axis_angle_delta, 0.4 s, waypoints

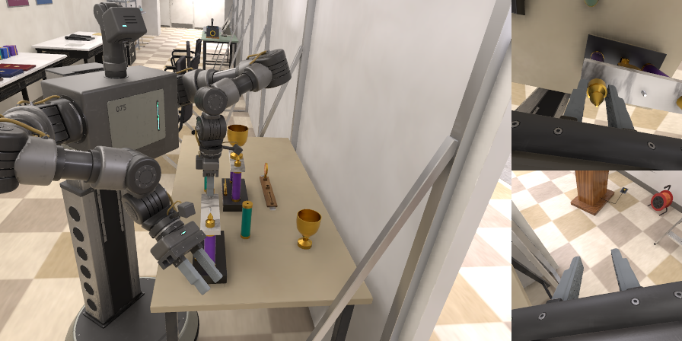R 616 -287 269, 82 -4 -57, 11 -97 22, 40. L 349 72 223, 0 0 -100, 61 -80 0, 26. Base. Camera 930 -713 786, -42 79 -45, 86 50 7

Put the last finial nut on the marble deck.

right position: 0.0 -0.1 0.0
left position: 0.0 0.0 -0.6; gripper: 2.1
base: 0.0 0.0 0.0
